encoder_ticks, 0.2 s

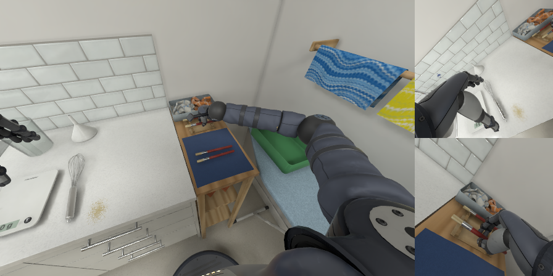R joints 71 43 -81 93 32 -57 64, 677 -203 962, 23 0 -97, 97 -1 23, 7, tips 15 35 124, 24 57 125, 6 57 126, -10 42 56, -22 42 51. L joints 92 70 -55 128 82 -98 54, 434 277 1201, 0 0 -100, -100 0 0, 96, tips 15 12 123, 21 -106 124, 4 -106 125, -13 -107 122, -28 -104 102. Torso joints 728. Base. Head -20 46. Camera 126 -28 1441, 66 -24 -72, -34 -94 0
2859,2539,1128,3101,2416,1394,2776,7,15,35,124,24,57,125,6,57,126,-10,42,56,-22,42,51,3096,2846,1420,3508,2982,931,2665,96,15,12,123,21,-106,124,4,-106,125,-13,-107,122,-28,-104,102,728,0,0,2048,1820,2568

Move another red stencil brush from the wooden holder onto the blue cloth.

2857,2567,1128,3156,2430,1369,2780,0,16,44,121,23,53,124,6,53,124,-10,42,56,-21,42,51,3098,2845,1420,3507,2983,930,2665,96,15,12,123,21,-106,124,4,-106,125,-13,-107,122,-28,-104,102,728,0,0,2048,1820,2568
